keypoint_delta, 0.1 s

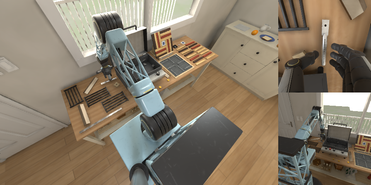R -335 890 756, -4 100 5, -47 -6 88, 36, tips 0 -31 175, 30 29 178, 0 28 178, -30 29 178. Base. Camera 955, 0 85 53, 100 0 0

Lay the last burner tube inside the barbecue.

R499500499502500496497500504t500500500i500500500m500500500r500500500 B500500500
